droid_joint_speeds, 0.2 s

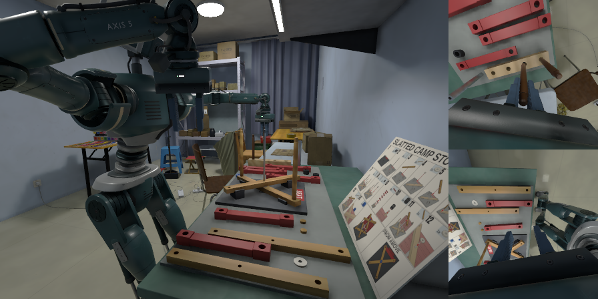R joints 115 68 -93 111 116 -100 -56, 377 -281 336, -6 18 -98, -97 -24 2, 43. L joints 113 76 -117 72 -84 87 -125, 436 576 207, 1 0 -100, -87 50 0, 15. Torso joints 426. Base. Camera 604 -720 375, -31 93 -19, 95 31 -3

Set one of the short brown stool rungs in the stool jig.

[0.00, 0.00, 0.00, 0.00, 0.00, 0.00, 0.00, 0.61, 0.09, -0.13, 0.13, 0.12, 0.01, 0.19, 0.45, 1.00, 0.000, 0.000, 0.000, 0.00]
